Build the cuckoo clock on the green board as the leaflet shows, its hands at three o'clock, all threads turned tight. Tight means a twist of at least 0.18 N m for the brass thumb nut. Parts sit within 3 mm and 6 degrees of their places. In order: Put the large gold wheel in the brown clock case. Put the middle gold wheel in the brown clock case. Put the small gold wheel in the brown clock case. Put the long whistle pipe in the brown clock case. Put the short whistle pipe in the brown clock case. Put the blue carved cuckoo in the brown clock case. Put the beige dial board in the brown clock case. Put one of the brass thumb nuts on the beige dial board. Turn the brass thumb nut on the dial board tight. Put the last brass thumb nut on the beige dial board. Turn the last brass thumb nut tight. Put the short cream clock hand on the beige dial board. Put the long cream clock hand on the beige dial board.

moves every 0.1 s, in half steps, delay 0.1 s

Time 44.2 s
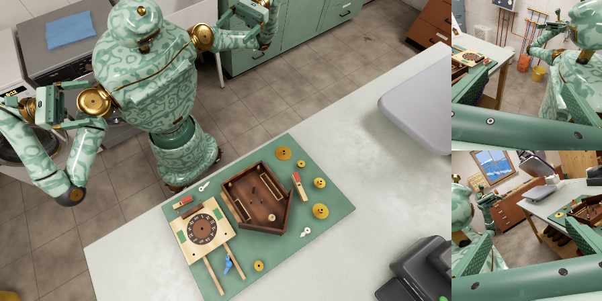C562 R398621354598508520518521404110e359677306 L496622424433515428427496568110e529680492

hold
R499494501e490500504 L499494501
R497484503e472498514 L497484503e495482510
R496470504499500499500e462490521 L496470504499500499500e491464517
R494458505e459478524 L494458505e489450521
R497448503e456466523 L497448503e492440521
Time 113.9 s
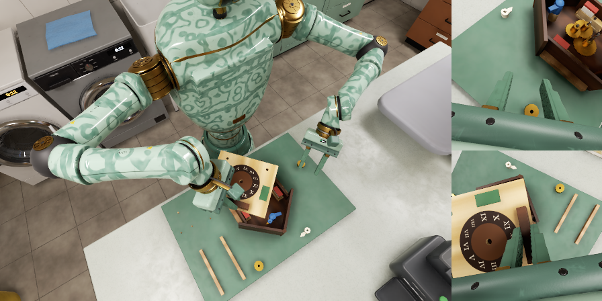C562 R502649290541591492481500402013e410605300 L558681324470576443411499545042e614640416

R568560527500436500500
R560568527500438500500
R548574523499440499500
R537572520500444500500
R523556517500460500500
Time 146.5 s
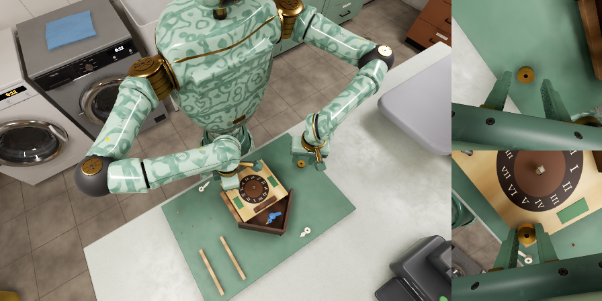C562 R492684316499600500499500400025e425613295 L557690337500600499401500512045e605629391

R501500501501618499500
R501500501500618500500
R501500501500620500500
R501500501500620500500
R500500500500618500500
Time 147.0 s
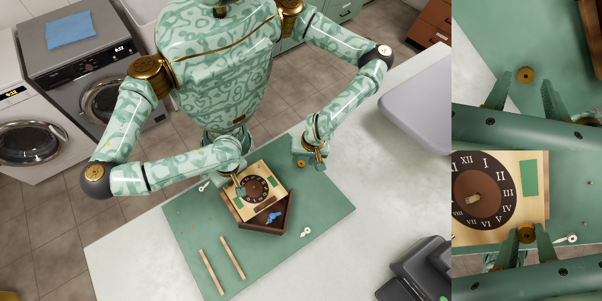C562 R492684316499600500411499455025e424619295 L557690337500600499401500512045e605629391

R500500500500618500500
R500500500500618500500
R500500500500620500500
R500500500500620500500e499522501
R500500500500618500500
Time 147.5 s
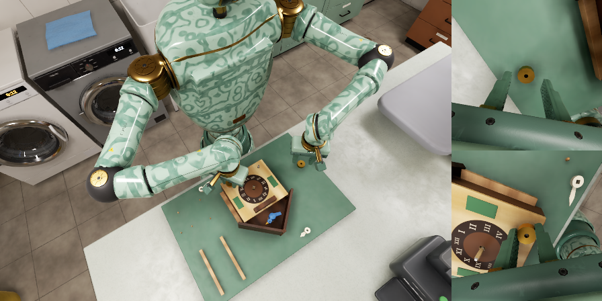C562 R492684316499600500420499559025e423626295 L557690337500600499401500512045e605629391

R500500500500618500500
R500500500500592500511
R499500501500546500500
hold
hold
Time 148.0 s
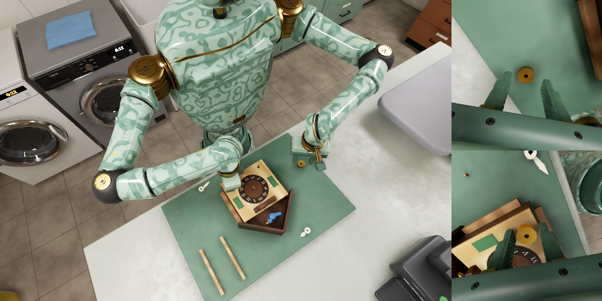C562 R492684316499600500471499596036e423630296 L557690337500600499401500512045e605629391

R501500501500472500500
R501500501500426500500
R500500500500394500500
R499498501500382500500
R499498501500380500500
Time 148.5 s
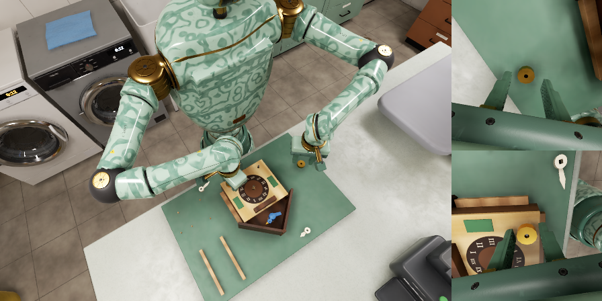C562 R492684316499600500417499556036e423626295 L557690337500600499401500512045e605629391

R500498500500382500500
R500498500501382499500
R501498501501382499500e501470499
R500498500500382500500
R500498500499382499500
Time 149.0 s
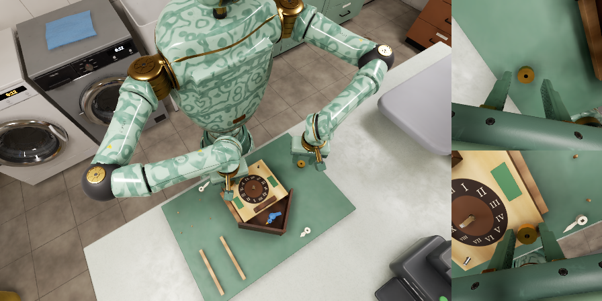C562 R492684316499600501412500452036e424619295 L557690337500600499401500512045e605629391

R499500501499382499500
R499500501500382500500
R500498500500382500500
R501498501500382500500
R500498503500382500500
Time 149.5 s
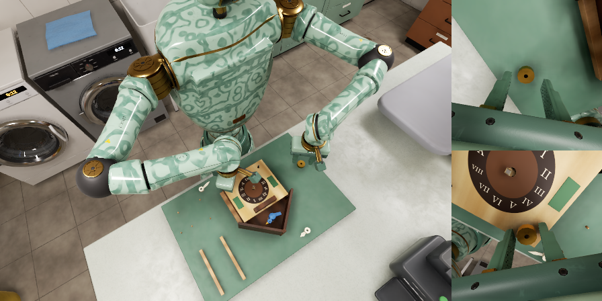C562 R492684316499600500502500400036e425613295 L557690337500600499401500512045e605629391

R499498501500382500500
R500498500500382500500e507472502
R500500500500380500500
R500498500500382500500
R499498501500382500500
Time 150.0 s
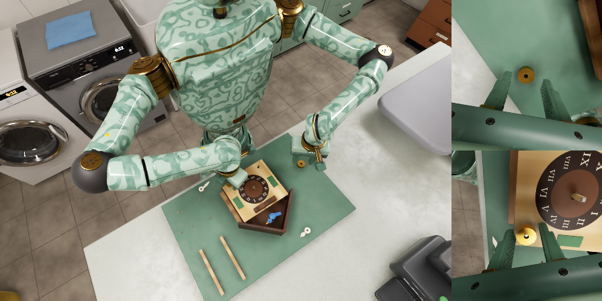C562 R492684316499600500590501457036e427606295 L557690337500600499401500512045e605629391

R499498501500382500500
R501500501500382500500
R501500501500382500500
R500498500500382500500
R499498501500382500500
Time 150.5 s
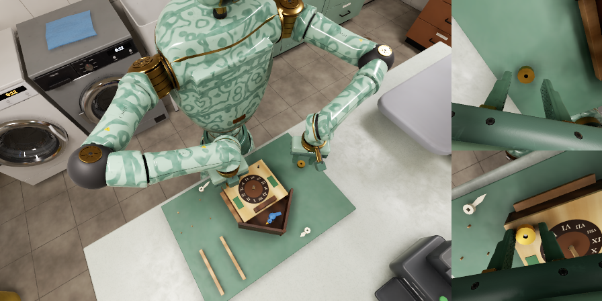C562 R492684316500600501580500560036e428601296 L557690337500600499401500512045e605629391

R499498501500382500500e514476506
R500500500499408501500
R500498500499456501500
R500498500500488500500
hold
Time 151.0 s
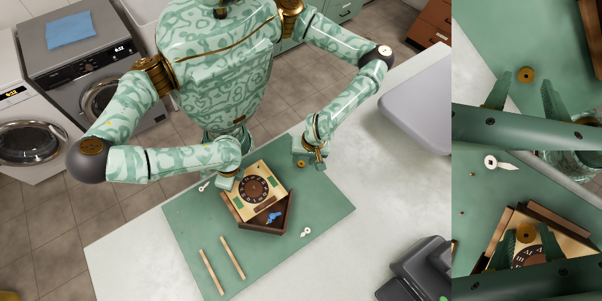C562 R492684316499600500528500596036e430597297 L557690337500600499401500512045e605629391

hold
R499500501500500500464
hold
hold
hold
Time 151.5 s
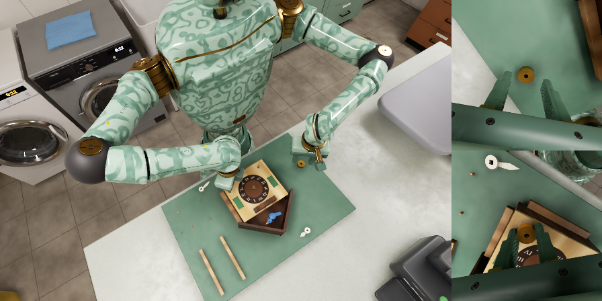C562 R492684316500600501528500596025e430597297 L557690337500600499401500512045e605629391

R500500503500526500500
R500500503500572500500
R500500503500602500500
R500500503500614500500
R500500503500616500500
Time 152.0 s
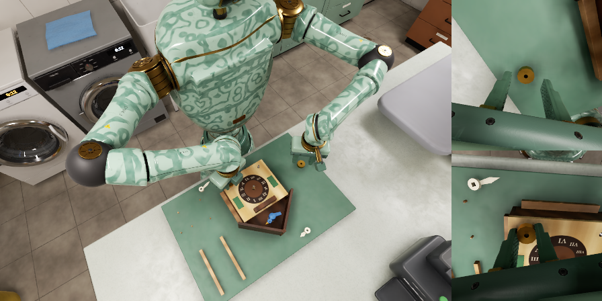C562 R492684316500600500580500560025e428601296 L557690337500600499401500512045e605629391

R500500503500616500500
R500500503500616500500
R500500503500614500500
R501500501500616500500e494518497
R501500501500616500500
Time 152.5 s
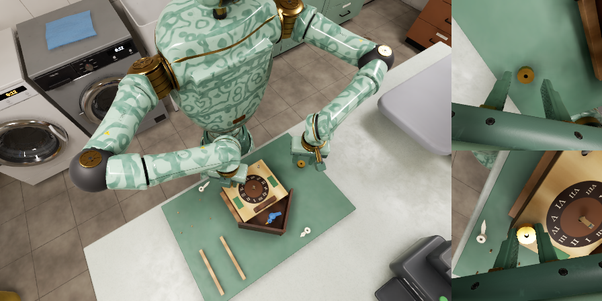C562 R492684315499600500591501459025e427606295 L557690337500600499401500512045e605629391

R501500501500616500500
R503500503500616500500
R503500503501616499500
R501500501501614499500
R501500501500616500500
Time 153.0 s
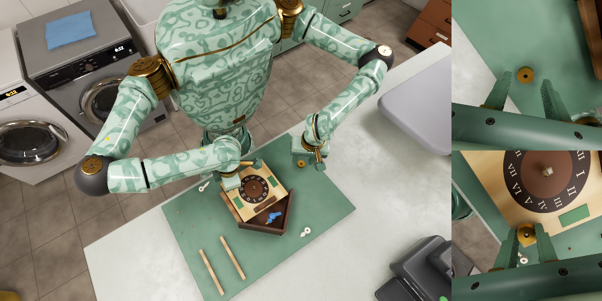C562 R492684316499600501509501400025e425612295 L557690337500600499401500512045e605629391

R503500500500614500500e500518500
R503500500500614500500
R503500500500614500500
R503500500500616500500
R503500500500616500500
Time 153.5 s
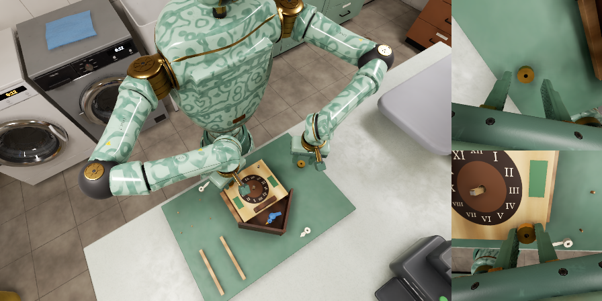C562 R492684316499600501418500443025e424618295 L557690337500600499401500512045e605629391

R501500499500616500500
R501500499500614500500
R501500499500590500500
R500500500500546500500
R500500500500516500500
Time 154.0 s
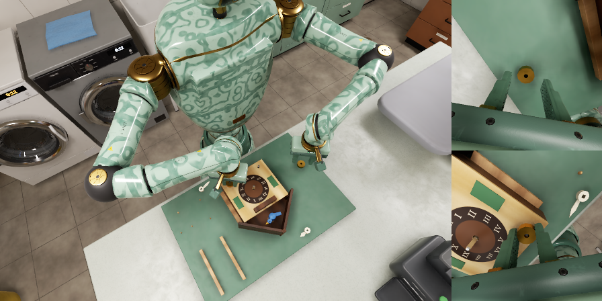C562 R492684316499600501402499520025e423624295 L557690337500600499401500512045e605629391

hold
hold
R500500500500504500511 L500506500
R500498500 L501514499
R500486500 L501522499
R500474500 L501526501
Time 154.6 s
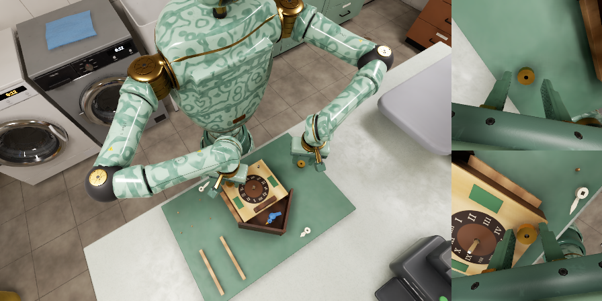C562 R492684316499600501402499522036e423623295 L557692337500600499401500512045e604630391

R497468494496496501500e501472499 L500524503
R497472481493488501500 L499518501
R491480460487478501500
R485488436480468502500 L500502500500502500460
R480496416474458502500 L500500500500502500460
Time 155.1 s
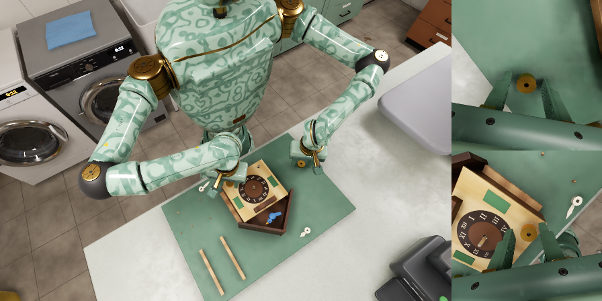C562 R491677309499600494401500511036e421617296 L557697337500600499401500512042e604632392

R479498406470450500503 L500500500500500500473
R478498401466444496500
R478498401465442491500
R478498404466444490500
R478498404468444486500
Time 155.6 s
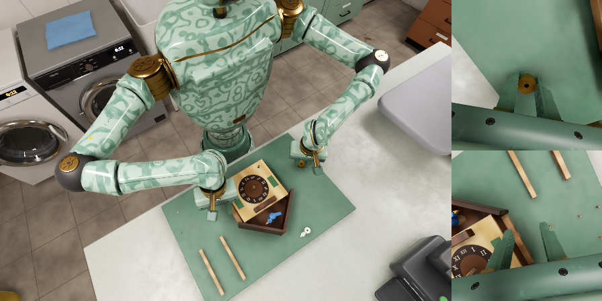C562 R486677284513594469407500463039e405616301 L558697337500600500401500513025e604632391

R479498403470444482500
R478500401473444479500
R479506411477452481500
R481510423481462482500
R487514447488474487500
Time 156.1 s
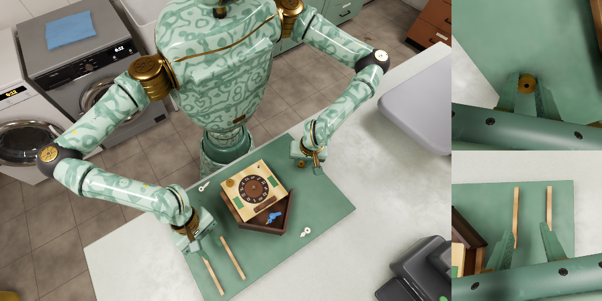C562 R480678260544581462435500424039e391620310 L557697337500600500401500513025e604632391

R491516470493484490500
R496512487496492493500
hold
hold
hold
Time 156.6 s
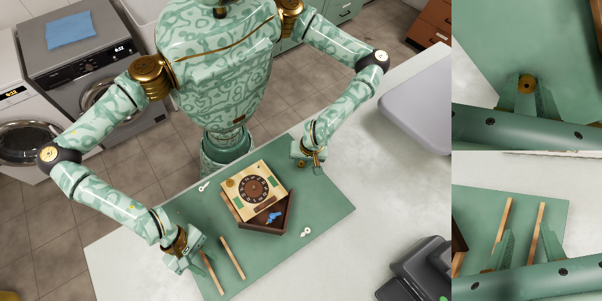C562 R479681254553576463443500418039e390622310 L557697337500600500401500513025e604632391

hold
hold
hold
R501500501
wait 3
L500486503500498500500
L499470501500492500500
L493454498500474500500
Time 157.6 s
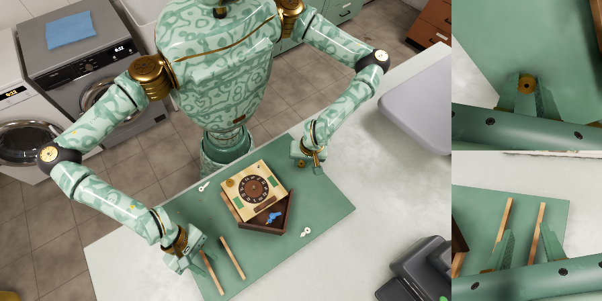C562 R479681254553576463443500418039e390622310 L557695337500600499401500511025e604631392

L485444498500454500500
L471444494500442500500
L459454494501436499500
L452464492501434499500
L448472491500434500500
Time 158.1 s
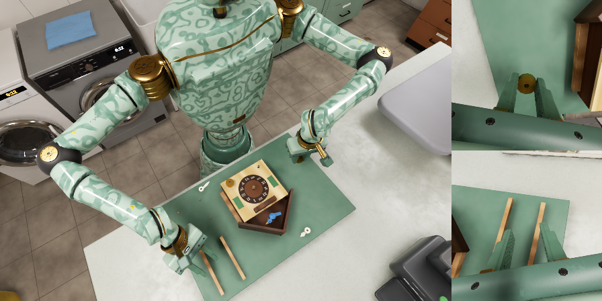C562 R479681254553576463443500418039e390622310 L550682336500600500406500465025e600628386

L448480491500434500500
L447484492500434500500
L445488490500436500500
L444490489499436501500
L441492489499434501500
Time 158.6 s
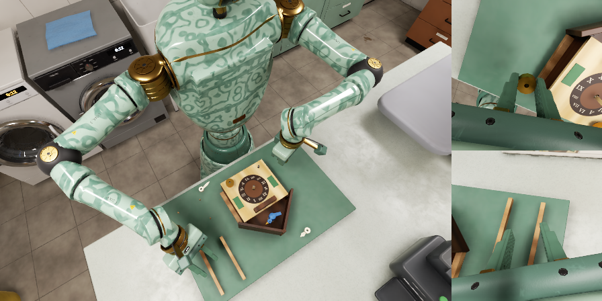C562 R479681254553576463443500418039e390622310 L536677333501600500444500417025e591631377

L440494490500434500500
L440496490500438500500e455504468
L442498490500444500500e457494471
L456502494500458500500e467496479
L472504496499474501500
